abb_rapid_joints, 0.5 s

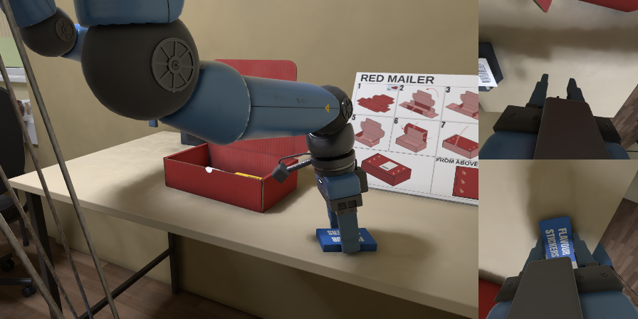R joints 11 -5 88 -9 -74 46, 415 -312 17, 12 -18 -98, -82 -57 0, 54. L joints 9 24 71 0 -95 -99, 572 291 125, 0 0 -100, -100 0 0, 40. Torso joints 794. Base. Camera -130 -459 325, 79 53 -30, 56 -83 0
T_ROB_R: MoveAbsJ [10.6,-5.4,88.0,-9.0,-73.7,46.3], vmax, fine, tool0;
T_ROB_R: g_MoveTo 54.2;
T_ROB_L: MoveAbsJ [8.6,23.6,70.8,-0.1,-94.6,-98.9], vmax, fine, tool0;
T_ROB_L: g_MoveTo 39.5;
Set_torso [794.1];
Set_base [0.0,0.0,0.0];

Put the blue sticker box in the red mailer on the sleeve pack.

T_ROB_R: MoveAbsJ [1.9,-6.1,101.8,-8.8,-86.9,45.6], vmax, fine, tool0;
T_ROB_R: g_MoveTo 51.7;
T_ROB_L: MoveAbsJ [8.6,23.7,70.7,-0.1,-94.6,-98.9], vmax, fine, tool0;
Set_base [-0.1,0.1,0.0];
